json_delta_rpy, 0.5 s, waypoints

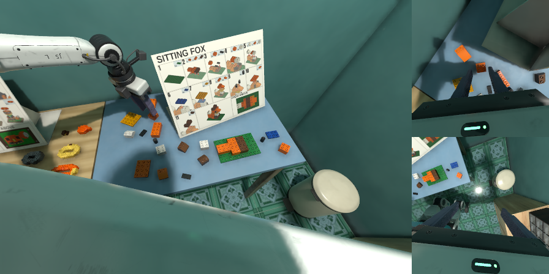R 374 -384 359, 0 0 -100, 0 -100 0, 128. L 513 338 54, 14 -5 -99, -30 -96 0, 48. Head 12 57. Camera 139 14 515, 53 11 -84, 21 -98 0

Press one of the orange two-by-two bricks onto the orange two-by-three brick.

{"right": {"position": {"x": -0.2, "y": 0.2, "z": -0.6}, "rotation": {"roll": 0.0, "pitch": 0.1, "yaw": 0.0}}, "left": {"position": {"x": 6.0, "y": -4.8, "z": -8.0}, "rotation": {"roll": 0.0, "pitch": -0.3, "yaw": 0.6}}}
